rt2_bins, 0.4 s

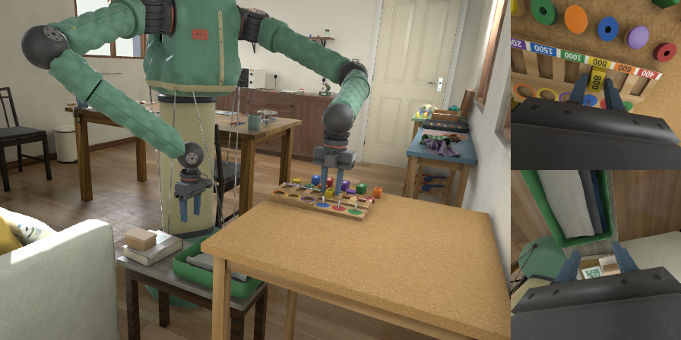R 567 -224 641, 0 0 -100, 56 -83 0, 60. L 890 95 800, 0 0 -100, 82 57 0, 31. Base. Camera 1693 -609 1151, -84 47 -28, 47 88 5

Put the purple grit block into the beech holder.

0 128 128 128 128 128 128 117 122 139 151 128 128 128 182 128 128 128
